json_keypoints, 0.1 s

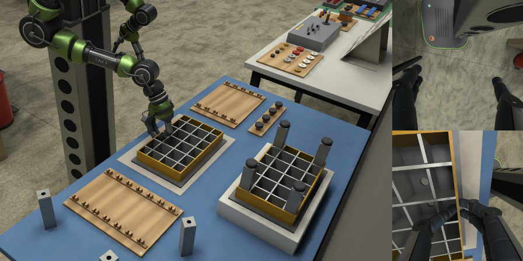R 309 -187 46, -9 9 -99, -98 19 10, 2, tips 0 -9 145, 12 10 146, -12 10 147. L -50 223 78, -10 0 -99, -99 5 10, 126, tips 0 75 145, 12 -74 147, -12 -74 147. Base. Camera 727 -1098 822, -24 77 -60, 93 36 9
{"right": {"points": [318.9, -197.1, 165.2, 319.2, -188.9, 45.0, 298.0, -184.7, 47.2], "thumb": [0.0, -9.1, 144.6], "index": [11.5, 9.7, 146.1], "middle": [-11.5, 9.7, 147.2]}, "left": {"points": [-37.5, 223.0, 197.3, -122.3, 227.2, 85.4, 22.8, 219.3, 70.5], "thumb": [0.0, 75.2, 145.4], "index": [11.5, -74.1, 146.5], "middle": [-11.5, -74.1, 146.5]}, "base": [0.0, 0.0, 0.000]}

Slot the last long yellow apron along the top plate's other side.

{"right": {"points": [318.5, -197.2, 175.2, 321.8, -189.5, 54.7, 294.5, -184.2, 57.5], "thumb": [0.0, -13.1, 144.6], "index": [11.5, 13.7, 146.1], "middle": [-11.5, 13.7, 147.2]}, "left": {"points": [-37.2, 223.2, 197.2, -122.1, 227.3, 85.4, 23.0, 219.4, 70.4]}}
